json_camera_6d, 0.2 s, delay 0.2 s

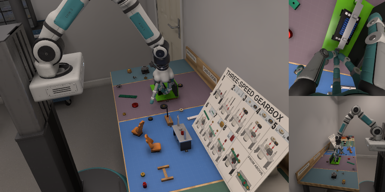R 106 -28 1284, 12 74 67, 93 14 -33, 3, tips 0 -8 145, 105 -34 135, 7 7 147, -7 8 146, -108 -35 134. Base. Camera 709, -11 -85 -52
{"arm": {"position": [0.106, -0.028, 1.284], "rotation": [0.334, -0.661, 0.672, 0.935, 0.142, -0.326], "gripper": 0.003, "thumb": [0.000, -0.008, 0.145], "index": [0.105, -0.034, 0.135], "middle": [0.007, 0.007, 0.147], "ring": [-0.007, 0.008, 0.146], "little": [-0.108, -0.035, 0.134]}, "base": [0.000, 0.000, 0.000]}

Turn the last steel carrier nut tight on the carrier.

{"arm": {"position": [0.105, -0.033, 1.283], "rotation": [0.079, -0.676, 0.732, 0.990, -0.033, -0.137], "gripper": 0.009, "thumb": [0.000, -0.014, 0.146], "index": [0.105, -0.034, 0.136], "middle": [0.008, 0.010, 0.147], "ring": [-0.008, 0.010, 0.145], "little": [-0.108, -0.035, 0.134]}, "base": [0.000, 0.000, 0.000]}
